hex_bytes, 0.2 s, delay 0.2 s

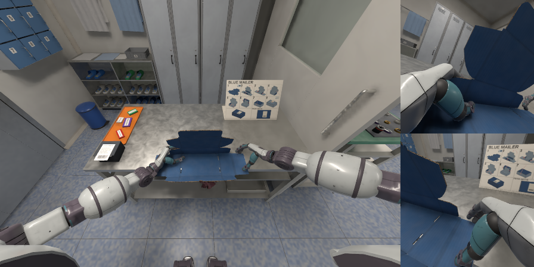R 251 705 429, -50 86 -4, -10 -2 99, 99, tips 21 -2 154, 30 118 155, 6 116 154. L -115 712 467, 87 42 28, 10 40 -91, 22, tips 27 -39 151, 30 -82 154, 6 -81 154. Base. Head 0 48. Camera 1532, 0 74 67, 100 0 0

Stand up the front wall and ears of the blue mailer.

8008008008008008002D68008008008008008007FF80F809800800800800800800DCD8007DD7FE80080C7FC800819800800800800800800
